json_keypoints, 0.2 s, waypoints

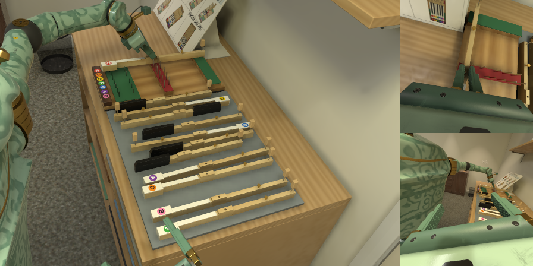R 396 -61 241, -41 91 -7, 83 41 38, 110. L 441 774 78, 58 16 -80, 26 -97 0, 11. Base. Camera 399 -382 814, 15 71 -69, 99 -12 10
{"right": {"points": [445.1, -170.3, 249.2, 341.8, -87.6, 215.7, 449.7, -34.9, 265.6]}, "left": {"points": [370.8, 755.4, 173.6, 444.8, 759.2, 78.0, 436.7, 789.3, 77.9]}, "base": [0.0, 0.0, 0.000]}

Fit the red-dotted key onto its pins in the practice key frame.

{"right": {"points": [444.9, -170.5, 249.2, 341.7, -87.8, 215.8, 449.5, -35.1, 265.6]}, "left": {"points": [371.1, 755.6, 172.9, 446.5, 754.5, 77.3, 435.8, 794.3, 77.3]}, "base": [-0.1, 0.0, 0.000]}
